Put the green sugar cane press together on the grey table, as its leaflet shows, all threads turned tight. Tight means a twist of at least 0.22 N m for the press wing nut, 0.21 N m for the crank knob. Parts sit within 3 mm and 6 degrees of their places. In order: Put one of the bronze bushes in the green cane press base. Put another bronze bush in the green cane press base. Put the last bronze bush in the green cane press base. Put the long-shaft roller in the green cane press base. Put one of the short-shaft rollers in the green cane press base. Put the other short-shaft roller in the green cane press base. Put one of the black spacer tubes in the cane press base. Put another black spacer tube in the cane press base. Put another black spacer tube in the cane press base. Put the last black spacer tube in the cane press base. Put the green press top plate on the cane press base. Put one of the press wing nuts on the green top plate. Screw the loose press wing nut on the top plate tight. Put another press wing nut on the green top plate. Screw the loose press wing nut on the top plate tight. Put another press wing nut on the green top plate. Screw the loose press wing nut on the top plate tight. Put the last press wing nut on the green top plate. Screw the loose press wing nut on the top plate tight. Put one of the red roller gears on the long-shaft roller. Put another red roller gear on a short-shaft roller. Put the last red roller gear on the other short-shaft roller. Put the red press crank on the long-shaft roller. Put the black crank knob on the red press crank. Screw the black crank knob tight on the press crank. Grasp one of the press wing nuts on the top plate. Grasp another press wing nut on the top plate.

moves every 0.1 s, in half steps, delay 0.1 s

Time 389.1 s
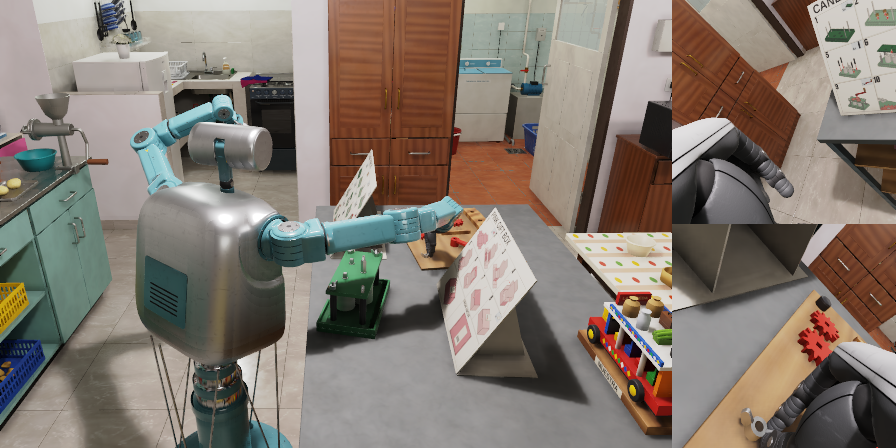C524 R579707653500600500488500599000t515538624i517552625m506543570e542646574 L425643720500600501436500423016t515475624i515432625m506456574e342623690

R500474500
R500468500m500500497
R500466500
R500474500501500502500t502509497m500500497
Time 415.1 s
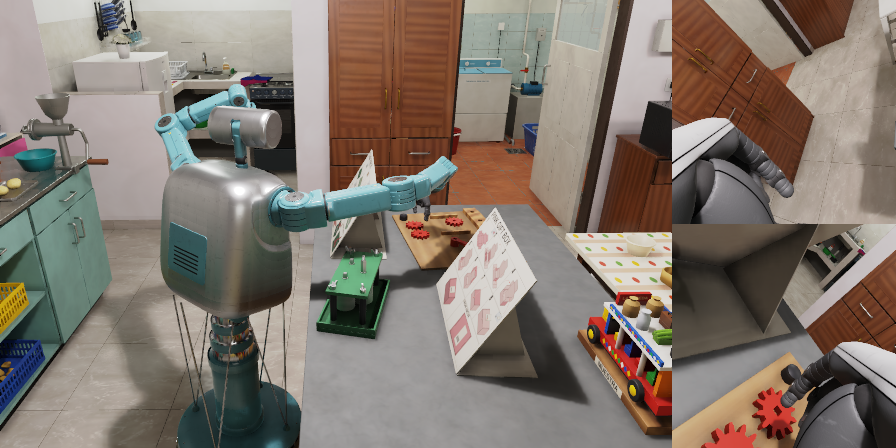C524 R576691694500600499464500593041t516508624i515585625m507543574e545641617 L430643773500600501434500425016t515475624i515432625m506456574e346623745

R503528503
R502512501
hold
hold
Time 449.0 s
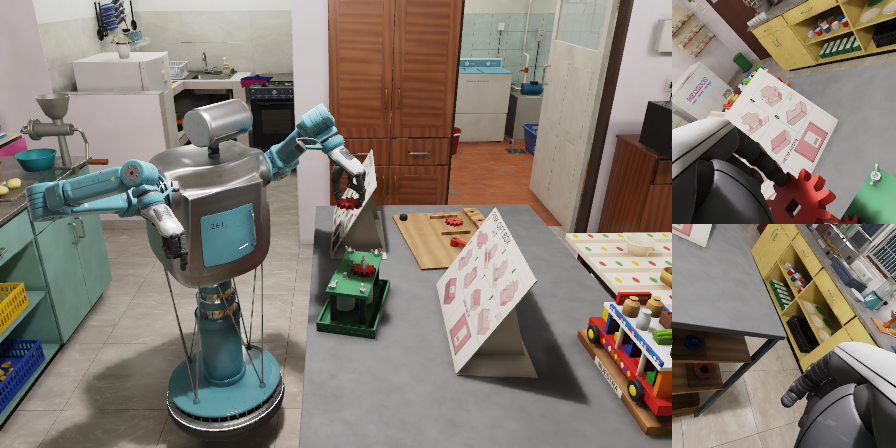C524 R401653541501600500564500423041t515508625i515586625m506543574e315626570 L507631577499600498415500552031t515485624i515423626m506455563e484601662

L494568485
L493584481500496500500
L490594478e508526485
L490598478500498500500e505528482
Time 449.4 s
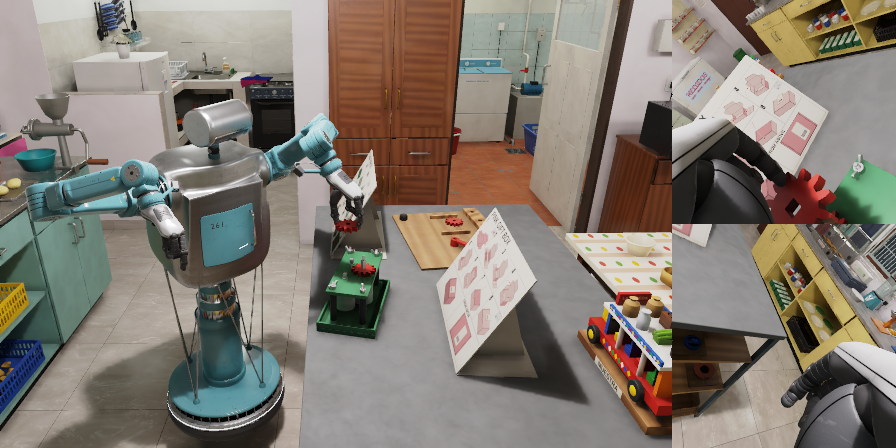C524 R401653541501600500564500423041t515508625i515586625m506543574e315626570 L506647574499600498414500550031t515485624i515423626m506455563e487606661

L490594480498498501500
L494582487e516540483
L496564493500498500500e514534490
L499544498t499487499
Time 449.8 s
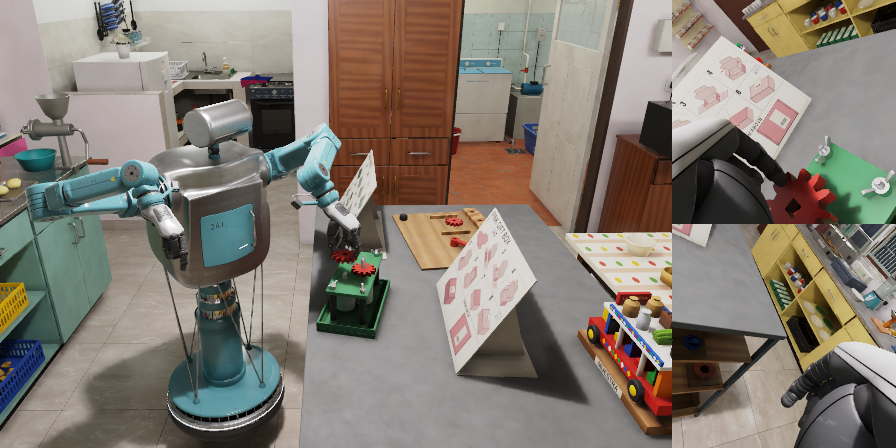C524 R401653541501600500564500423041t515508625i515586625m506543574e315626570 L504667570499600498413500549031t515485624i515423626m506455563e489613657

L498524499
L500512500
hold
hold
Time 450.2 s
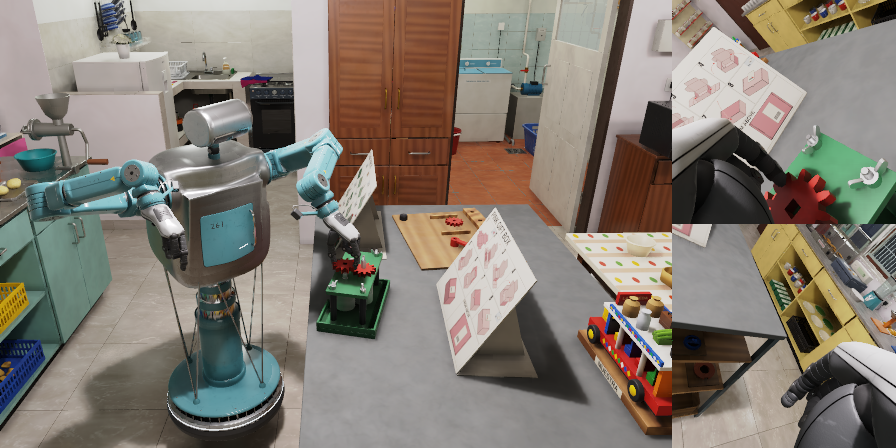C524 R401653541501600500564500423041t515508625i515586625m506543574e315626570 L504672570499600498413500549031t514485625i515423626m506455563e490616656

hold
Lt502487498
hold
L501498502
L501496502t501486498i501515498
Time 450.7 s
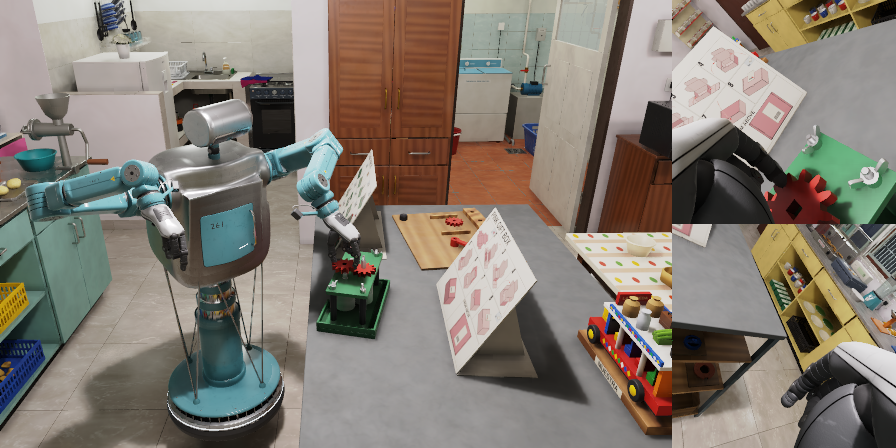C524 R401653541501600500564500423041t515508625i515586625m506543574e315626570 L504672570499600498413500549029t515484624i516424626m506455563e490616656

hold
hold
hold
L500500500
L500504500
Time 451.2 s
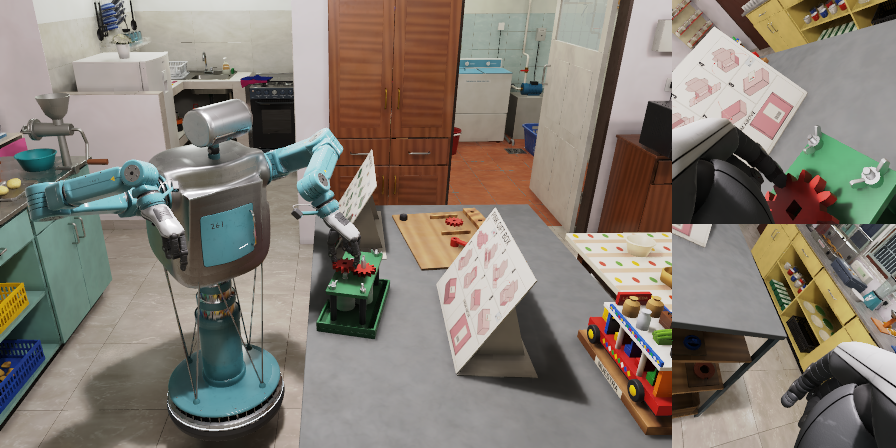C524 R401653541501600500564500423041t515508625i515586625m506543574e315626570 L504672570499600498413500549030t515484624i515424626m506455563e490616656

L502508499501500502500
L502510499
L502510499
L500510500
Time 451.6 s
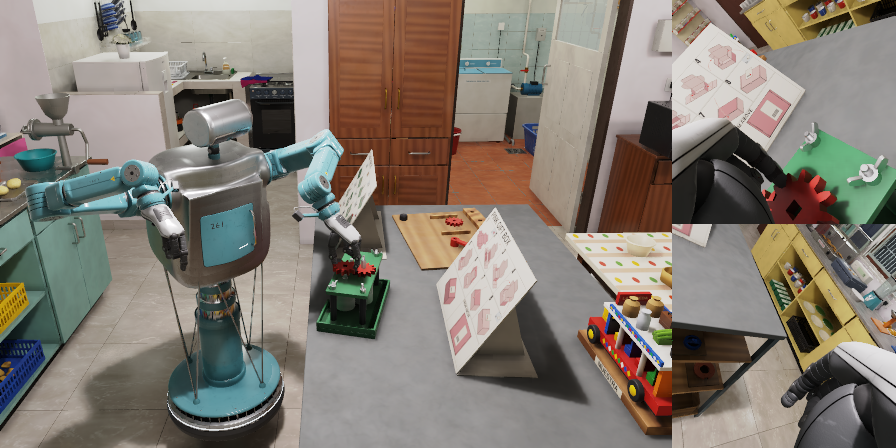C524 R401653541501600500564500423041t515508625i515586625m506543574e315626570 L505674570498600498413499549030t515484624i515424626m506455563e491617656

L500508500
L500506500
L500504500
L500502500
